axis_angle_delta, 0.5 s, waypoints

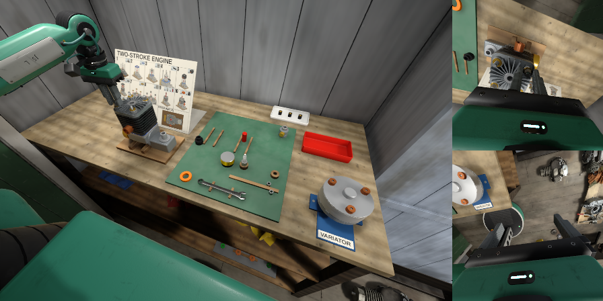R 397 -423 254, 0 0 -100, 0 -100 0, 110. L 491 578 217, 0 0 -100, -15 99 0, 22. Base. Head 22 46. Camera 128 30 547, 64 26 -73, 37 -93 0

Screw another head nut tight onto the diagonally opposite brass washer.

right position: 0.0 0.0 0.0
left position: 0.0 0.0 0.0; rotation: 0.00 0.01 1.00 14.1
base: 0.0 0.0 0.0
head: -0.1 0.0
